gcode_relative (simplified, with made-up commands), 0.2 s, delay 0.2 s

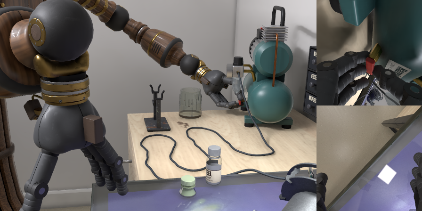R 698 -238 78, 0 0 -100, 0 100 0, 126, tips 0 -75 145, 23 74 147, 0 74 147, -23 74 147. L 547 574 13, 91 -18 -38, 41 18 90, 8, tips 0 14 144, 23 -7 145, 0 -12 146, -23 -7 144. Camera 1080 -543 356, -58 76 -28, 79 61 0

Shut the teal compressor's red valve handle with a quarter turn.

T2 G91 G1 X0.0 Y0.0 Z0.0 A0.0 B0.0 C0.0 S0.0
